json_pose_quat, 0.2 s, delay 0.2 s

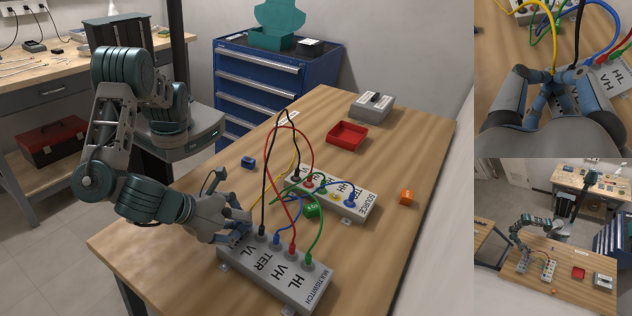R 543 -219 56, 34 70 -62, 54 -69 -48, 3, tips 0 -16 154, 14 0 154, 0 5 156, -10 0 157. Base. Camera 817 -604 583, -49 64 -58, 78 62 2
{"arm": {"position": [0.543, -0.219, 0.056], "rotation": [0.337, -0.878, -0.201, -0.274], "gripper": 0.003, "thumb": [0.000, -0.016, 0.154], "index": [0.014, 0.000, 0.154], "middle": [0.000, 0.005, 0.156], "ring": [-0.010, 0.000, 0.157]}, "base": [0.000, 0.000, 0.000]}

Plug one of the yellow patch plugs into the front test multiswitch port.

{"arm": {"position": [0.546, -0.217, 0.045], "rotation": [0.338, -0.881, -0.198, -0.264], "gripper": 0.000, "thumb": [0.000, 0.014, 0.131], "index": [-0.030, 0.000, 0.111], "middle": [0.000, -0.042, 0.103], "ring": [0.039, 0.000, 0.104]}}
